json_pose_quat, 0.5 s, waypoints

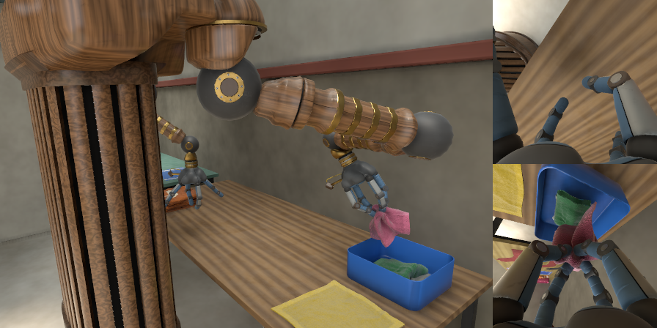R 683 -241 243, 17 -52 -84, 86 -34 38, 19, tips 0 -20 178, 16 -6 176, 4 19 178, -16 4 176. L 418 525 139, 0 0 -100, 14 99 0, 44, tips 0 32 179, 146 0 157, 0 -32 179, -144 0 159. Base. Camera -314 -770 649, 62 76 -22, 77 -64 -4
{"right": {"position": [0.683, -0.241, 0.243], "rotation": [0.276, 0.816, 0.504, -0.069], "gripper": 0.019, "thumb": [0.000, -0.020, 0.178], "index": [0.016, -0.006, 0.176], "middle": [0.004, 0.019, 0.178], "ring": [-0.016, 0.004, 0.176]}, "left": {"position": [0.418, 0.525, 0.139], "rotation": [0.002, -0.070, -0.998, 0.000], "gripper": 0.044, "thumb": [0.000, 0.032, 0.179], "index": [0.146, 0.000, 0.157], "middle": [0.000, -0.032, 0.179], "ring": [-0.144, 0.000, 0.159]}, "base": [0.000, 0.000, 0.000]}

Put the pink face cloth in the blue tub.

{"right": {"position": [0.692, -0.297, 0.231], "rotation": [0.283, 0.865, 0.401, -0.106], "gripper": 0.003, "thumb": [0.000, -0.002, 0.167], "index": [-0.006, 0.000, 0.163], "middle": [0.000, -0.006, 0.162], "ring": [0.005, 0.000, 0.163]}, "left": {"position": [0.418, 0.525, 0.138], "rotation": [0.009, -0.074, -0.997, 0.000], "index": [0.145, 0.000, 0.157], "ring": [-0.146, 0.000, 0.157]}, "base": [0.000, -0.001, 0.000]}
